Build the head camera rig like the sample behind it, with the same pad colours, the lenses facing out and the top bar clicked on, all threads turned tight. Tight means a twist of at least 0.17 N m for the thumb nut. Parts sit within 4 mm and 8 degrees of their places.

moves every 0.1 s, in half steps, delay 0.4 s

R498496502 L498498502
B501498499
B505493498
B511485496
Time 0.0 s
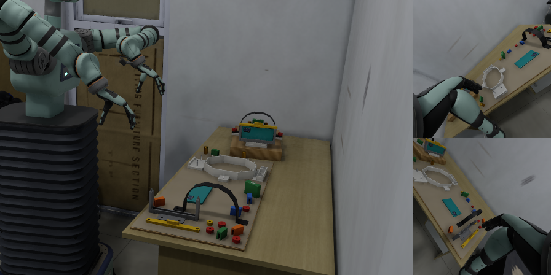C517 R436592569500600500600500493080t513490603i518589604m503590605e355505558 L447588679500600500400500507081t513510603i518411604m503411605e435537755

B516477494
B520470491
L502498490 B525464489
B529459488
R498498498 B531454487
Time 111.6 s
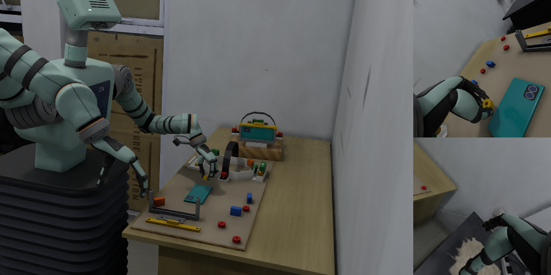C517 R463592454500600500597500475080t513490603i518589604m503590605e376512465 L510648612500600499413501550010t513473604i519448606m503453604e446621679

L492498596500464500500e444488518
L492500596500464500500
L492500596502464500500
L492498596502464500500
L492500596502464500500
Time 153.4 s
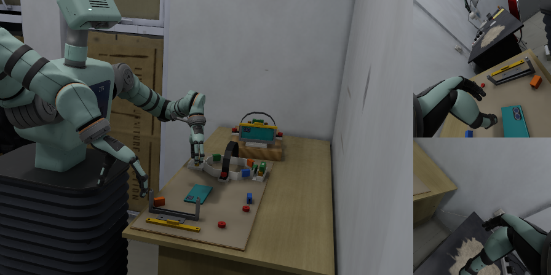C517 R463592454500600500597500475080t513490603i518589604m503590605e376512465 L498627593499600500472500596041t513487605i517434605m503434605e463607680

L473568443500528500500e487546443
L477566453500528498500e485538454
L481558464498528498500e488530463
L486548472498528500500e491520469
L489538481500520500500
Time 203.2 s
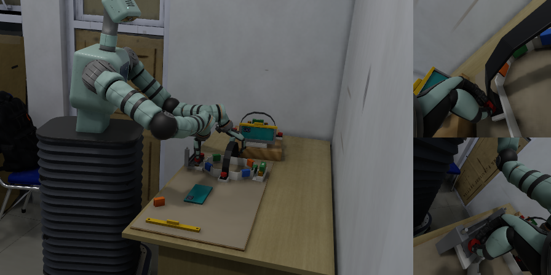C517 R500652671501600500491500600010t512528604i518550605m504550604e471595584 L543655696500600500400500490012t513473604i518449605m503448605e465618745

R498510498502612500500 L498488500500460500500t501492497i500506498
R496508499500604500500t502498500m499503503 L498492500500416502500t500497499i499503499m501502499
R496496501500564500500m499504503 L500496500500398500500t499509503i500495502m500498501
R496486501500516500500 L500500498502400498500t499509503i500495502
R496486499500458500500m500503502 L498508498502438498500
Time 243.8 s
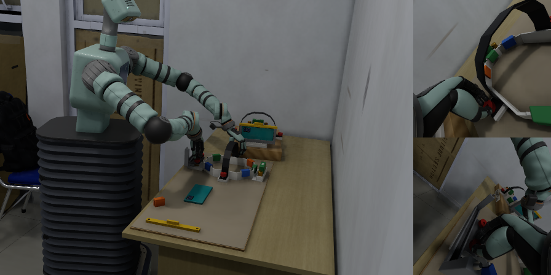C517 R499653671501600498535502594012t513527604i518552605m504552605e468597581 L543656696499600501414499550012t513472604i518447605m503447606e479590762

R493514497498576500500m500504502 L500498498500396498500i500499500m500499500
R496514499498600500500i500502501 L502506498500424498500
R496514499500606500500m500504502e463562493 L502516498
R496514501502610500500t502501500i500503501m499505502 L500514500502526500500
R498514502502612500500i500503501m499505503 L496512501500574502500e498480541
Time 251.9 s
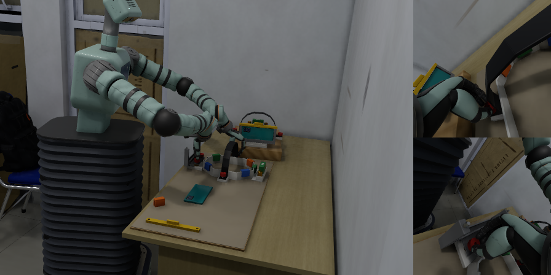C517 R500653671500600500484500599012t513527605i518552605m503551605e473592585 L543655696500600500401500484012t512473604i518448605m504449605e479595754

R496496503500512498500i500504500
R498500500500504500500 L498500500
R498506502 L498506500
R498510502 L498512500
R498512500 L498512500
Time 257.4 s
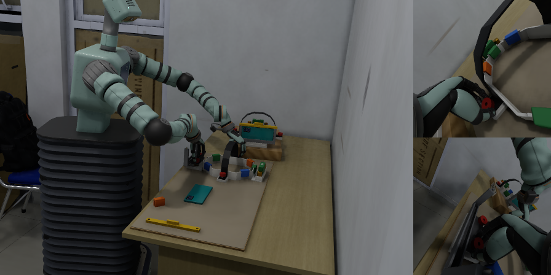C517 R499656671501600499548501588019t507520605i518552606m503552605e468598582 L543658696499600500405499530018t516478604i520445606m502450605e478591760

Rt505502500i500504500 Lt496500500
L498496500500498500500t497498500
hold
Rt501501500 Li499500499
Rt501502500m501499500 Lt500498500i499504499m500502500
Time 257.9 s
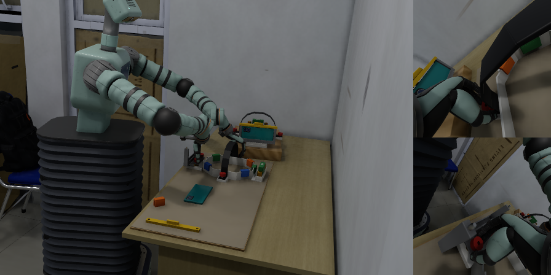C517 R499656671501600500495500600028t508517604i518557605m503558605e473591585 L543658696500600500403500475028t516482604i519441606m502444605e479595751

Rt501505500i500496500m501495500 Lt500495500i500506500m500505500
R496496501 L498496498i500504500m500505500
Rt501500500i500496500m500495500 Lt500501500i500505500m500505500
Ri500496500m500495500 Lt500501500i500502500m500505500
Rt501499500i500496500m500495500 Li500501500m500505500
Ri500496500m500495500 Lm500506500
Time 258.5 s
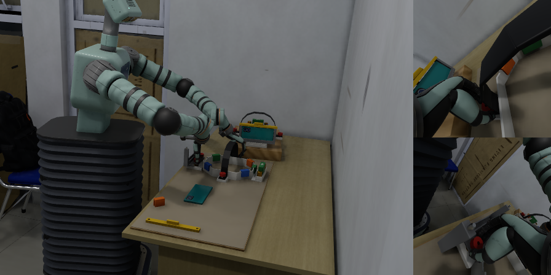C517 R499656671501600500495500600026t512520604i518559605m504558605e473591585 L543658696499600500404500474024t513480604i518444605m503443605e479596751

R498496500500512500500i500496500m499500500 L496496501500512500500t501490498i500507498m500503498
R498498500500526500500t500502500i500499500m500499500 L496496501500528500500t502479494i499514495m500505497
R498498500500534500500t501512497i500495498m500496498 L496498499500536498500t502475492i499516494m501507496
R498498500500536500500t502521494i499489496m500493497 L498496500500536498500t501480494i499514495m501506497
R498498500500538500500t502522493i499488495m500492496 L498496500500536500500t500477492i499517494m501508496
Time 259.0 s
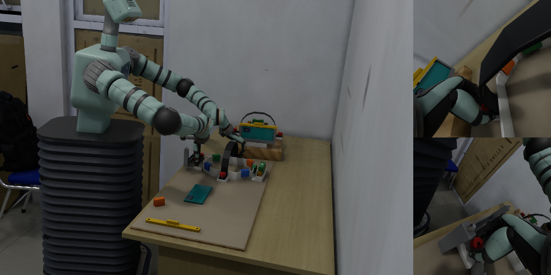C517 R499655671501600500495500600021t512519605i518553605m504552605e473591585 L543658696500600500404500474021t513481605i518446606m503449606e479595750

R498496500500538500500t503521494i499488496m500491497 L498496500500538500500t499475491i499519493m500509496
R500496500500536500500t505522493i499488495m501490496 L498496500500538500500t497472489i499521492m500510496
R500496500500536500500t507525492i499486495m501489496 L498496498500536500500i499521491e502484514
R498496500500538498500t508528490i499485494m501488495 L498496498498536500500m501508496
R498496500500538498500t509530488m501488494 L496496501498536502500t496478492i502519492m501506497
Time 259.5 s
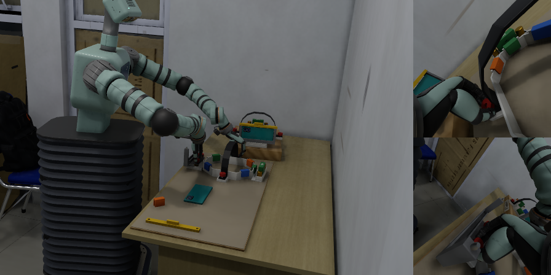C517 R499656671500600500525500597017t511521604i518550605m503551605e471592582 L543658696500600501400500504016t517477604i518447605m504450605e479594757

R500496500500526500500t511530489 L496496501500524502500t494482494i504518494m501504498
Rt513530489 L498496500500510500500t494480492i504520492m501505497
Lt494477491i502522491m501506497
Rt515530488m500487494 Lt495474489i500523490m501506497
hold
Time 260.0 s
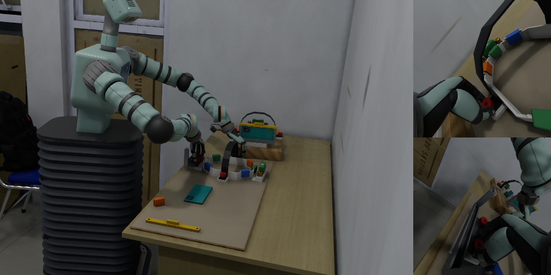C517 R499656671501600499554500584015t506522604i518548604m503551606e468599582 L543658696500600500406500535014t516476604i513447605m503452605e479590761

Lt495474489
Rt516530488 Lt494475489
hold
hold
R498496500500474500500t510519495i499492497m501492497 L493496497500474500500t496484495i500515495m500504498
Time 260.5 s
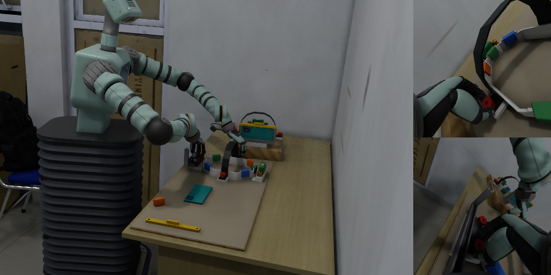C517 R499655671500600500560500580015t506522604i518548604m503551606e467600582 L544658696500600500409500542014t516476604i517446606m504452604e479590762

R496498501500446500500t501503499i500498499m500499499 L493496497500446500500t500497500i500503500m500501500
R496498499500436500500t498499500i500501500m500501500 L496496499500436500500t502501500i500499500m500500499
R498496498500440502500i500501500m500501500 L496496501500440500500t503501500i500498500m500499500
R498496500500464502500t497499500i500501500m500502500 L496498501502462500500t503501499i500498499m500499499e506506471
Rt498498500i500501500m500503500 L498496500502484500500t502502499i500498499m500499499
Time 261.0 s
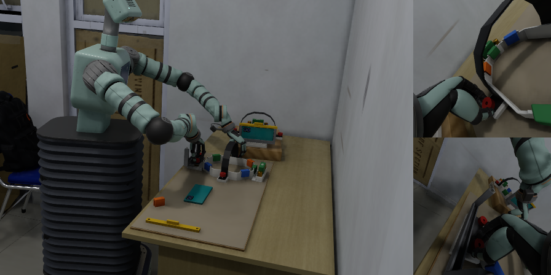C517 R499655671500600499557500582015t508522604i518548605m503551606e468598582 L544658696500600500408500539014t514475604i516446606m504452605e479591761

R498496500500498500500t500496500i500507500m500507500 Lt501504500i500496500m500493500
Rt503498500i499507500 L498496500t500504500i501497500m501491500
Rt504500500i499506500 Lt499502501m500493500
Rt504507500i499497500m501495499 Lt498497500i501505499m500503500
Rt503508500i500496500 L498498498t498495500i501506499m500504500
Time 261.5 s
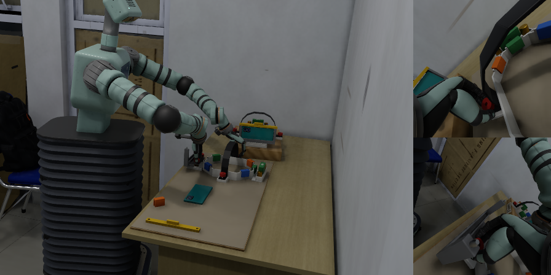C517 R499656671500600500516500599021t508518605i519551605m503553606e473589583 L543658696500600500400500495021t514479604i516443606m503448605e479594755

R500496500t502507500i500496500m500494500 L500496498t499494500i500505500m500504500
Rt501501500i500496500m500495500 L500496498i500504500m500505500
R498498500i500496500m500495500 Lt500501500i500499500
Rt500503499i500499500m500499499 Li500498500m500505500
R498498500500502500500t501515496i499495498m500497498 L498498502500502500500t501497500i500501500m500500499
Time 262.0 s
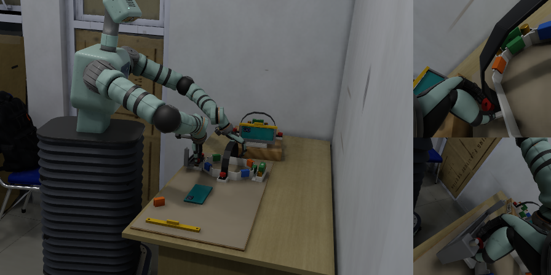C517 R499655671500600500515500599023t512520605i518555605m504555605e473589583 L543658696500600500400500494024t513480604i518444605m503444605e479594755

R498496500500514500500t502525492i499488495m500494497 L498496500500514500500t502486497i500508498m500502499
R498496500500524500500t503532488i499483493m500491496 L498496500500528500500t502480494i499512496m500504498
R498498500500528498500t503530488i499483493m501490496 L498496500500534498500t501483495i499510497
R498496500500530498500t504529488i499483493m501488495 L498496500498536498500t501482495i499511497m500506498
R500496500500532500500 L498496500498536500500t501481493i500514495
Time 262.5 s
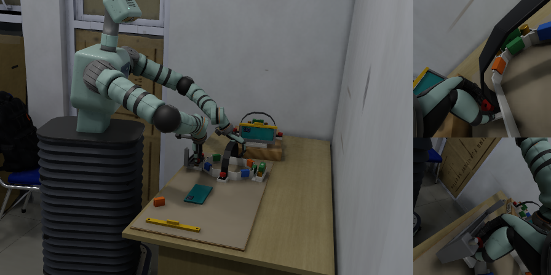C517 R499655671500600500516500599019t513521605i518552605m503552605e473589583 L544658696500600500400500495022t512480605i518444605m503448605e479594754

R500498500500530500500t507529488 L498496498500534500500i500515495
R498498500500530500500 L498496498500534500500t499479492i500518494m501507497
R498496500500532500500 L496496499500536502500t498476491i499519493
R500496500502532500500 L496496499500536502500t498474489i499521491m501507496
R500496500502528498500t512529487 L496496499500532500500t496475489
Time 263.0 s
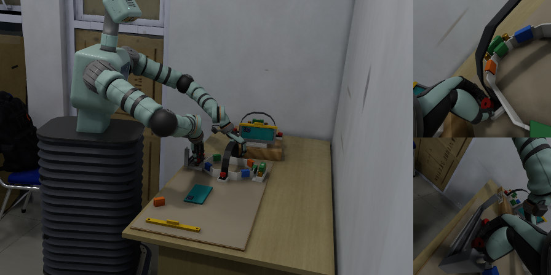C517 R499655671500600499541500591015t509523604i519550605m503553606e471593581 L544658696500600500403500525016t515475604i517445605m503449605e479592759

R500496500500518498500 L495496497500520500500m501507497
Lt493476490i501523491
Rt515529488 L493496497
hold
Lt492476490
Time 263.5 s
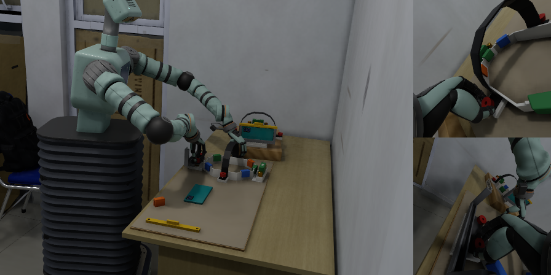C517 R500655671500600500563500578014t506524604i519549604m503553606e467599582 L544658696500600500414500552014t518474604i516445605m503450604e479589762

Rt516530487
Lt491476489i499522491
Rt517530487
hold
hold
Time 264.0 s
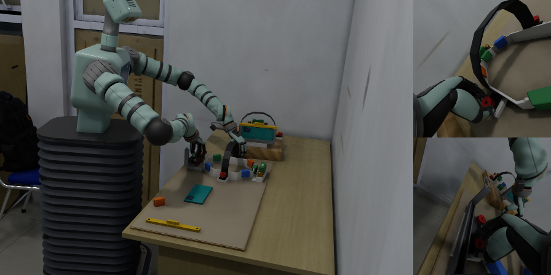C517 R500655671501600500567500575014t506524604i519549604m503553605e467600582 L544658696500600501417500556014t518474604i518444606m504450605e479589762

R496498499498456502500t508516495i498492497m500494497 L494498499500470502500t496487496i499511497m500503499
R496498499498412502500t498500500i500499500m500501500 L494498499500438500500t501500500i499500500m499500500
R498498498500400502500t496499500i500500499 L496496499500426500500t502501500i500499500m500499500e502518473
R498496498500408500500t495498499i501500499m501502500 L496496501500426500500t502501500i500498500m500499500
R500494500502440500500t496498499i500501499m500502500 L498498500500424498500t502502500i500498500m501499500
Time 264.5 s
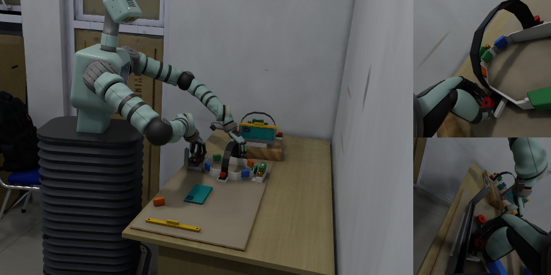C517 R500655671501600500567500575015t510523604i519549604m503552605e467600582 L544658696500600501417500556015t514474604i519445606m504450605e479589762

Rt498498499i500501500m500503500 L498496500500426498500t502502500i500497500m500498500
R498496500t501496500i499505500m500505500 L496496499502452500500t502504500i500497500m500494500
R498496500500500500500t503498501i499506501 L498496498502480500500t500503500i499499500
Rt504500501m500502500 L498496500t499502500m500496500
Ri499502501
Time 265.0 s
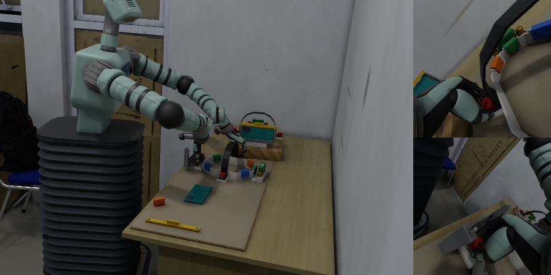C517 R499656671500600499496501600021t508520604i520553604m503555605e476586585 L544658696499600500400499495020t513478604i519442606m503447605e479594755

Rt502502500i499501500 Lt499500500
R498498500
Rt501506500i499494500m500494500 Lt499495500i500507500m500505500
Ri500495500 L500496498
Rt501501500i500495500m500494500 L502496498i500507499m500505500
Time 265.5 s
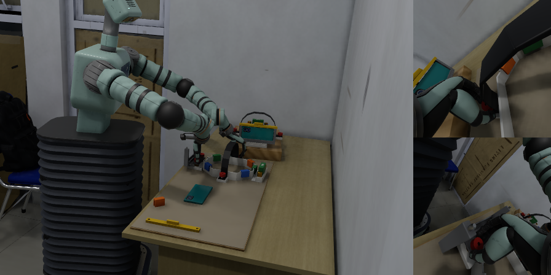C517 R499655671500600500495500600028t511518605i519559605m503559606e476586585 L543658695499600500404499474028t514481604i518440606m503441605e480596750

R498496502i500494500m500494500 Lt500501500i500502499m500506500
Rm500494500 Lm500505500
Ri500499500m500494500 Lm500506500
R498498500500504500500t501512497i500494497m500497498 L498496500500508498500t500498500m500502500
R498498498500510500500t502524493i499487495m501495496 L498496500500522498500t501490498i500506499m500502499
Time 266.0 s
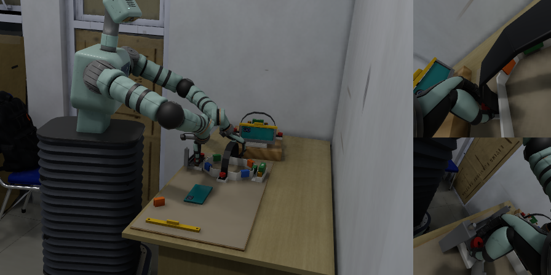C517 R499655671500600500495500600020t512521605i518554605m503554606e476586585 L544658695499600500404499473020t512479605i518445606m504446605e480596749

R498498498500516500500t503526491i499485494m501494496 L498498500500530500500t502482495i500510497m500504497e501488518
R498496500500518498500t503522493i499486495 L498496498500534500500t502477492i499513495m500506496
R498496502500518498500t504522493m500492497 L498496500500534500500i499514495m500506497
R498496502500518500500m500492496 L498496500500534500500t500476491i499517494m501507497
R498496500500518500500t506524491i498485494m500491496 L498496500500536500500t499474490i499519493m501508497
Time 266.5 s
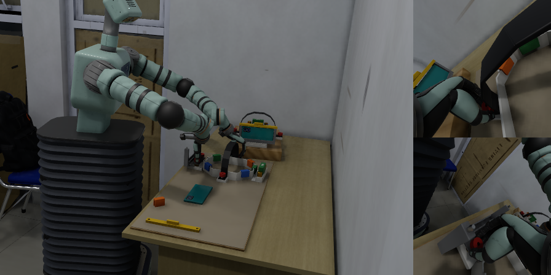C517 R500655671500600500497500600018t512520605i518551605m503550606e476586585 L544658695500600500402500478019t512480605i518446605m503450606e479595751

R498496500500518500500t507527490i498483493 L498496498500536500500t498473489i499520492m501508496
R498496500500520500500t508530488i499482492m500489495 L496496499498534500500
R498496500500520500500 L496496499498534500500t495474489i500522491
R498496500500516500500t510530488 L496496501500528500500
L498494500500516500500t493475489
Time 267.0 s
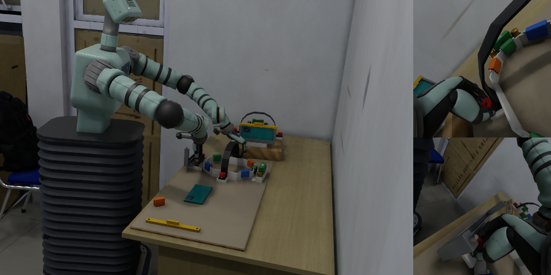C517 R500655671500600500515500599016t509522604i518551605m503551605e475585584 L544658695500600501401500513015t517476604i517446605m503452605e479592757

L498494498
Rt509529488i492482492m501493497 Lt496476490i504523491m501504498
hold
hold
Li499522491
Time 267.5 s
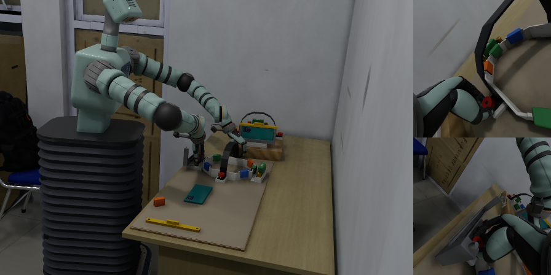C517 R500655671500600500529500596013t510523604i525549605m502548604e474587583 L544658695500600500407500538012t515475604i512445605m503454604e479591760

hold
Rt506527488i503478490m501498498 Li495520491m500501500
hold
hold
Rt502525489i500475488m500500501 Lt502476490
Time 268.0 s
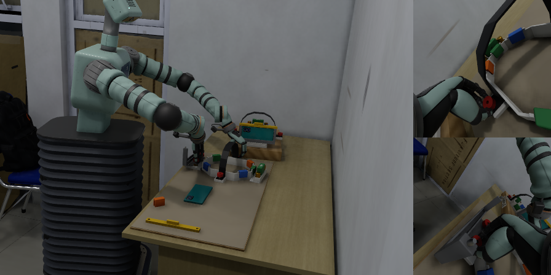C517 R500655671500600500529500596013t512524604i514553606m502547604e474587583 L544658695500600500408500538011t512474604i520446606m504455603e479591760

hold
Rt501524490i499475489m500497499 Lt504473489i494524490m500504499
R496498499500482500500t501514496i501486496m500498499 L498496502502480500500t502485496i496514496m500502500
R495498497498446500500t501501500i501499500m500500499 L498496502502438502500t500499500i500501500m500500499e504512471
R496496499498436500500t501499500i500501500m500502500 L499496504500420500500t500501500i501499500m500499500
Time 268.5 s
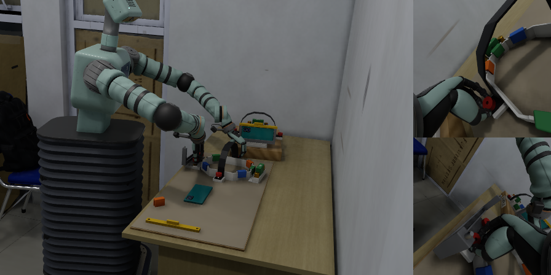C517 R500655671500600500529500596011t516526604i517554606m504544602e474587583 L544658695500600500408500539010t510474603i522447605m504456603e479591760

R496496501502462500500t500497500m500503500 L501496504500438498500t501501499i501498499m500498499
Rt500497500i501500500m500504501 L498496500500464498500t501501499i501497499m500497500
Rt500497500i501501500 Lt501500499i501496500m500496500
Rt499495500i501503499m500510501 Lt503504500i499494500m500489501
Rt498496501m500512502 Lt504504501i497497501m500489502
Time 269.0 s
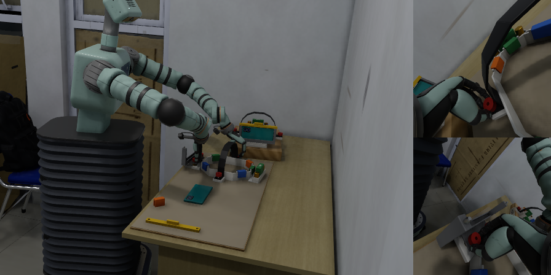C517 R500655671500600499500501600012t516526604i516557606m503544602e477584585 L544658695499600500400499503013t509476604i522446606m503456603e479593756

R498498500i501501498m500514502 Lt505504501i496498500m500491502
R498490500t498499500i500499499m500507501 L498490500t505503501
R498472500i500499500m500502501 L496476501i498500500
R498454500t499500500 L496472501t501499500m500499500
R496440503m500499500 L496482501t499497500i499500500
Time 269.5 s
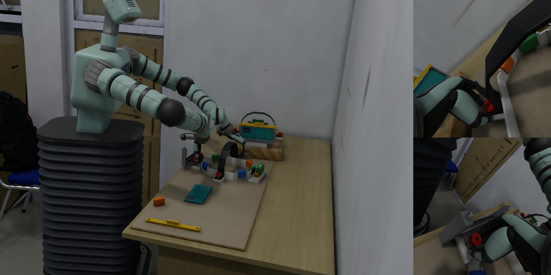C517 R500655671500600500495500600024t515520604i517560606m503554604e476584586 L544658695500600500401500488025t510481604i522441605m503446604e479594753

R498438500i500499500m500499500
R498444500498504500500 L498496500
R501452496500514500500 Lt499499500
R508460489500526500500
R513470480500534500500e494464485
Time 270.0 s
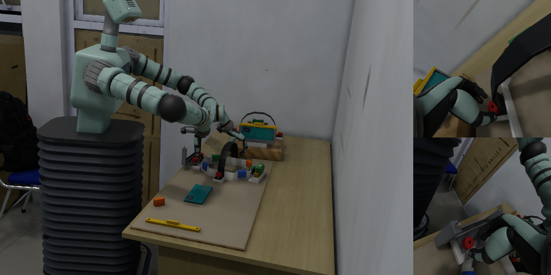C517 R500647671501600500495500600028t513519604i518560605m503560605e477579584 L544654695500600500401500488029t514483604i518440606m503441605e480593754

R518480473500536500500
R520488469500536500500 L494484501500502500500
R521494466500536500500 L488458498500506500500
R521496466500536500500 L477436495500510500500e507464521
R522498468500538500500 L456430490500512502500
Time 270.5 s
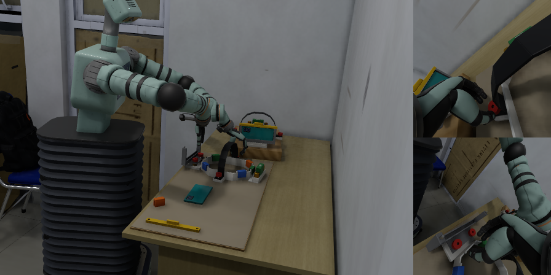C517 R502635668500600500512500599027t513519604i518559605m503559605e476569580 L544654695500600500401500488027t513481604i518441605m503441605e480593754

R522498468500538500500 L435442485500512502500
R522496468500536498500 L416468480500512500500
R524496468500536498500 L406488478500512500500
R524498468500538500500 L404496478500512502500
R523498466500538500500 L408502479500512502500
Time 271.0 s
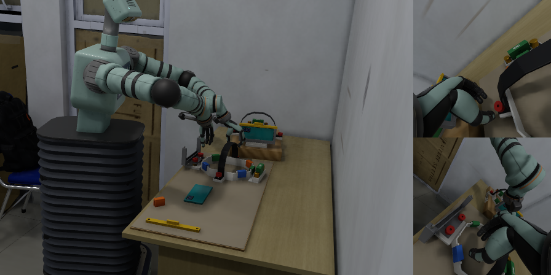C517 R508634660500600500542500591027t513519604i518559605m503559605e472566574 L540645694500600500400500493027t513481604i518441605m503441605e481586759

R521498466500536498500 L418514482500512502500e496514501
R522500468500536498500 L433526484500512502500e495518497
R520508471500538500500 L450534489500512502500
R519516475500538500500 L469534495500510500500
R515524482498536498500 L483532496
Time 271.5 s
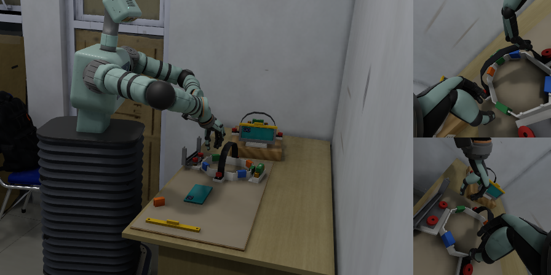C517 R515634650500600500574500567027t513519604i518559605m503559605e469567570 L515639688501600500400501506027t513481604i518441605m503441605e479587764

R510532486498536498500 L492522499
R505536491500536500500 L496508501
R501536494500538500500
R501536496500538498500
R500534498500530498500
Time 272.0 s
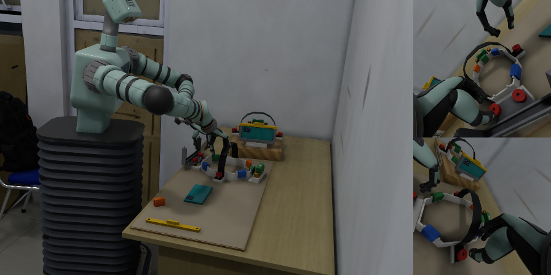C517 R521638642500600500593500538027t513519604i518559605m503559605e468571569 L503648685500600500401500515027t513481604i518441605m503441605e477593763

R498530498500516500500
R498520500500506500500
R498508500
hold
hold
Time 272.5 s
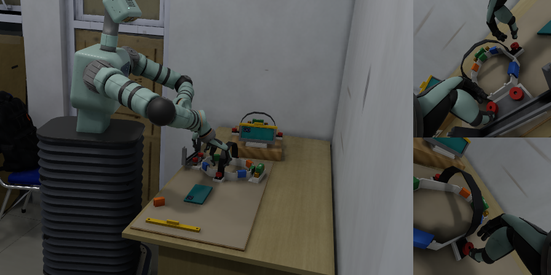C517 R522649640501600500600499505027t513519604i518559605m503559605e470581574 L503649685500600500401500515027t513481604i518441605m503441605e476594763

hold
hold
L498498500e492516501
Le474552502
Le456580501
Le444590492
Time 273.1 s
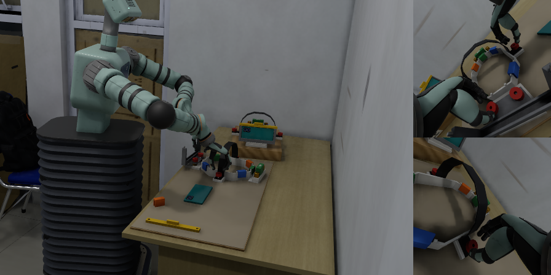C517 R522652640500600500600500502027t513519604i518559605m503559605e469583575 L503649685500600500401500515027t513481604i518441605m503441605e476594763

Le439588483
Le435582473
Le436574467
Le458546474
hold
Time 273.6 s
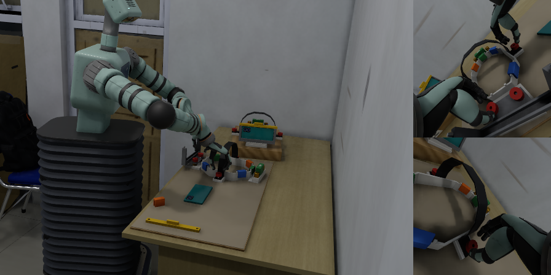C517 R522652640500600500600500502027t513519604i518559605m503559605e469583575 L503649685500600500401500515027t513481604i518441605m503441605e468609763

hold
R498502502t500501500i500499500m500499500 L498500502t500499500i500501500m500501500
R498506500t500505500i500495500m500495500 L498504502t500495500i500505500m500505500
R498506500 L498506500
R498504500t500505500i500495500m500495500 L498504500t500496500i500505500m500505500
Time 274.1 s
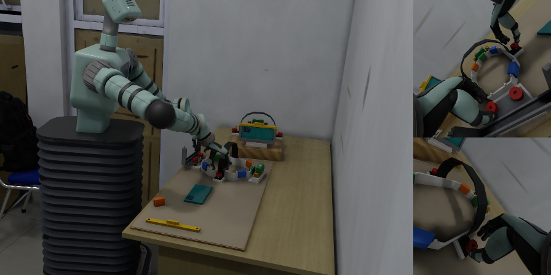C517 R522652640500600500600500502027t513519604i518559605m503559605e469583575 L503649685500600500401500515027t513481604i518441605m503441605e455624757

R498502500t500504500i500496500m500496500 Lt500496500i500504500m500504500
Rt500502500i500498500m500499500 Lt500499500i500502500m500501500
Rt501511497i500492498m500496499 L496498501t501489497i499508498m500504499
Rt500503499i500498499m500499499 Lt500499500i500502500m500501500
R498498500t500511497i500493498m500495499 L498500500t501490497i500507498m500504499
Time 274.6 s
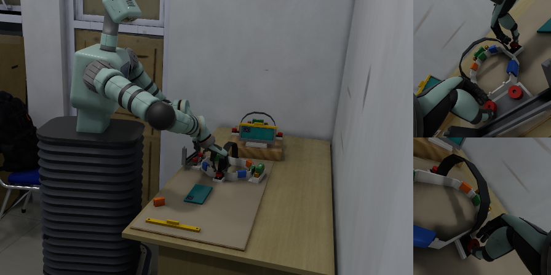C517 R522654640500600500600500502018t513524604i518554605m503555605e469584575 L503651685500600500401500515018t513476604i518445605m503446605e455624757

R498508500t499499500i500501500m500499500e505500505 L498508500t500501500i500499500m501500500
R498516500500508500500t500507498i500495499m500497499 L498514500500508500500t499503501i500497500m500499500
R498512502500546502500t499493502i500505502m500503501 L498514502500546500500i500495501m500497501
R500512500500584502500t500492503i500506502m500503502 L498514502500588502500t499507503i500495502
R500512500500602502500t500490503i500508502m500504502e527542571 L499514504502606502500t500503501i500498501m500499501
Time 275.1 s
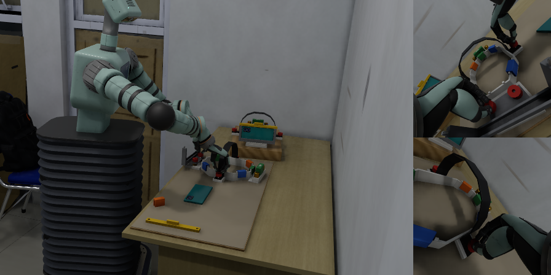C517 R522654640500600500600500502005t514532603i518548604m503551604e469585575 L503651685500600500401500515007t513470603i518451605m503450605e455624757

R500510500500600500500t500489503i500509502e529530572 L499514506502608502500t501496499i500503500m500502500
R500498502500562500500t500488503i500509502m500504502e519514548 L499514506502608502500t502492497i500506498m500503499
R500488500500514500500t501487503i500509502 L501514506500608502500t501494498i500504499e535448505
R500490498500460500500t500494501i500506502m500503502 L503512506500608500500t501498499i500501500m500500501e531470479
R498494498500418500500t500502499i500499500m500500501 L501508506500600500500t500502501i500498501e531486461
